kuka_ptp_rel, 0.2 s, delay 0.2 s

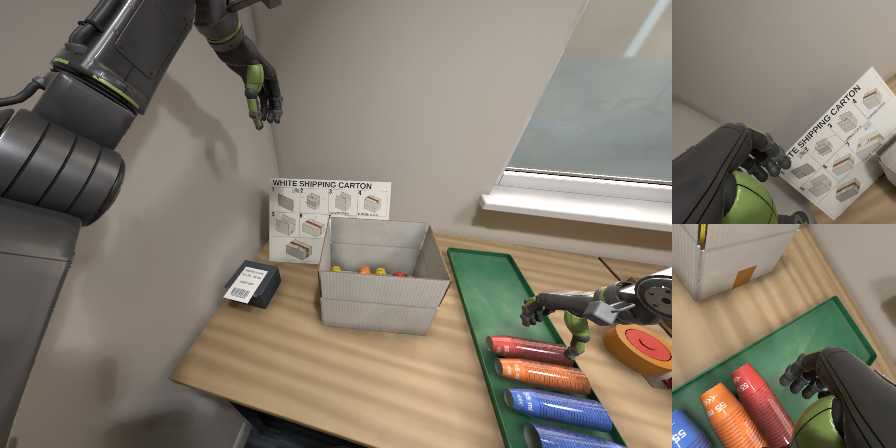R joints 83 108 -92 119 86 -59 4, 300 -474 140, -25 -4 -97, 96 13 -25, 66, tips 15 6 124, 21 87 125, 4 87 125, -13 88 121, -28 89 109. L joints 113 9 -59 39 71 -95 9, 619 92 504, -5 1 -100, -93 35 5, 46, tips 15 -16 124, 21 -77 125, 4 -77 125, -13 -78 122, -27 -80 109. Torso joints 415. Base. Head -5 38. Camera 108 -10 617, 79 -6 -61, -8 -100 0

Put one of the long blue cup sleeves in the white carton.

R: PTP_REL {A1 0.00, A2 -0.06, A3 0.09, A4 0.18, A5 -0.16, A6 -0.13, A7 0.28}
R: GRIP(66.4)
L: PTP_REL {A1 -0.06, A2 0.17, A3 0.04, A4 0.05, A5 0.04, A6 0.01, A7 -0.09}
L: GRIP(45.9)
SET_base({forward 4.8, left 14.7, turn_left -4.44})
